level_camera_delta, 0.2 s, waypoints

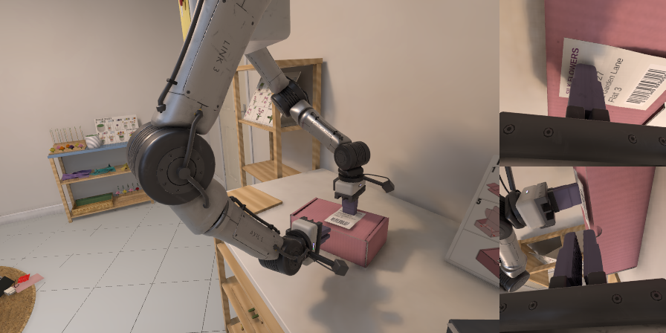R 159 389 605, 68 17 71, -12 98 -13, 7. L 278 401 736, 2 100 2, -69 3 -72, 0. Base. Camera 1293, -2 31 95, 100 7 0

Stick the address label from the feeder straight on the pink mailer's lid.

R482495474500500500502 L500503500500500500500 B500500500
